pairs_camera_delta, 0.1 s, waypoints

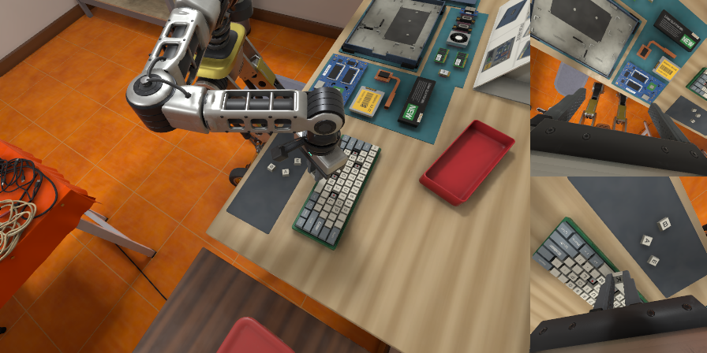R 119 -10 608, 10 46 88, -53 -72 44, 16. L 255 -515 622, 11 47 88, -23 87 -43, 110. Base. Camera 1424, -11 -47 -88

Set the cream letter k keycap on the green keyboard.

R: position x=+19 y=+20 z=-12 rotation rx=+3.1 ry=+14.6 rz=+27.0 grip=-8 | base forward=+1 left=+0 turn_left=+0.0
